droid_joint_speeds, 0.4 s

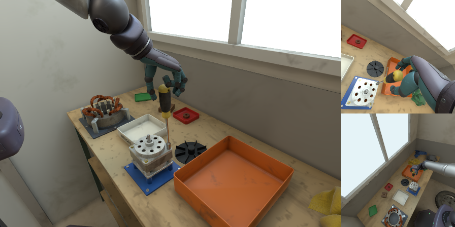R joints 24 21 -14 105 44 26 -56, 507 -252 1133, -1 0 -100, 97 -25 -1, 52, tips 15 13 124, 24 80 125, 6 81 125, -10 40 66, -22 39 60. Torso joints 800. Base. Camera 221 -652 1360, 51 69 -51, 78 -62 -5

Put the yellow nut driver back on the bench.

[0.01, 0.00, 0.01, 0.01, 0.01, 0.00, -0.02, 0.45, 0.000, 0.000, 0.000, 0.000, 0.000, 0.000, 0.000, 0.000, 0.000, 0.000, 0.000, 0.000, 0.000, 0.000, 0.000, 0.000, 0.000, 0.000, 0.000]
